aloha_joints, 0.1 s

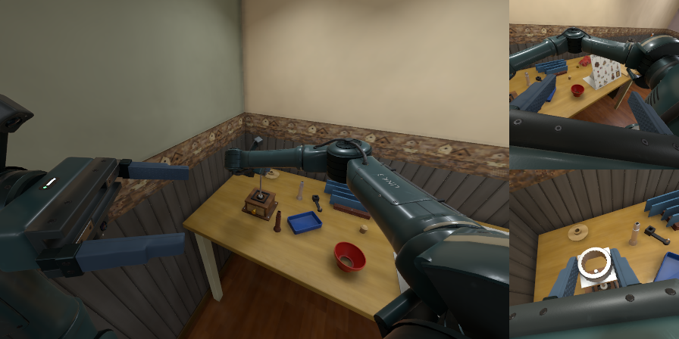R joints 87 29 -101 75 -144 92 107, 645 -309 237, 47 -69 -56, -83 -56 0, 48. L joints 40 -8 -6 133 87 -105 172, 290 -13 468, -14 -97 -22, -99 15 -2, 110. Torso joints 464. Base. Camera 111 -36 612, 77 -34 -54, -41 -91 0
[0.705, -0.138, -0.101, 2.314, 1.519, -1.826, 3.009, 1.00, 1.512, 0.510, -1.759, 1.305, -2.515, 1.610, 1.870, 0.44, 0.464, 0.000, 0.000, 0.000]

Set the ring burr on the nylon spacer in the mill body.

[0.705, -0.137, -0.100, 2.315, 1.520, -1.826, 3.009, 1.00, 1.447, 0.490, -1.774, 1.270, -2.554, 1.547, 1.907, 0.33, 0.464, 0.000, 0.000, 0.000]
